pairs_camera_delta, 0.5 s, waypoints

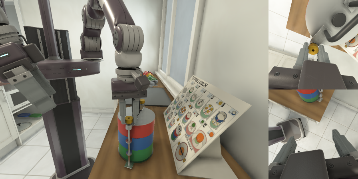R -211 19 289, 32 82 48, 54 26 -80, 94. L -16 87 366, -1 95 30, 98 -5 19, 26. Base. Camera 1250, 1 -95 -30

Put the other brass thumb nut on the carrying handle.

R: position x=+0 y=+0 z=+0 rotation rx=+0.0 ry=+0.0 rz=+0.1 | L: position x=-1 y=+2 z=+1 rotation rx=-0.2 ry=+21.9 rz=+7.0 grip=-10 | base forward=+0 left=+0 turn_left=+0.0
